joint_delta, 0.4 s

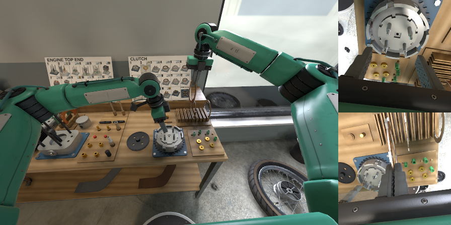R joints 103 31 -83 76 -79 102 49, 677 -174 280, 1 7 -100, -2 -100 -7, 2. L joints 95 25 -87 108 96 -79 -8, 514 -9 154, 1 -24 -97, 100 0 1, 72. Torso joints 552. Base. Camera 140 -4 544, 76 -5 -65, -7 -100 0

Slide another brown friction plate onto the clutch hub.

R436610564629579390532498 L470536563497529570456500 T503 B500500500
